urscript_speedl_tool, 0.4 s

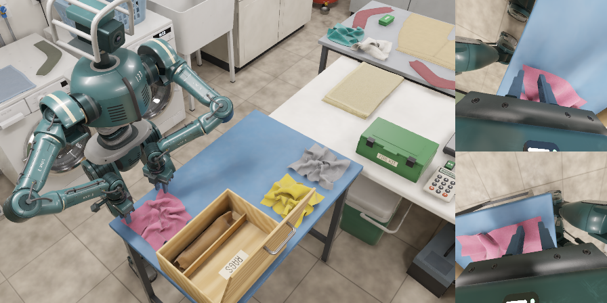R -436 1253 882, 0 100 1, -74 -1 68, 29. L -313 1253 1021, -1 100 0, 90 1 -44, 29. Base. Camera 2084, -3 72 70, 100 4 0

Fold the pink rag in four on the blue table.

speedl(in_tool([0.000, 0.002, 0.029, 0.00, 0.00, 0.00]), a=5) # right
rq_move(188) # right
speedl(in_tool([0.004, 0.000, 0.030, 0.00, 0.00, -0.06]), a=5) # left
rq_move(188) # left
set_base([0.000, 0.000, 0.000])
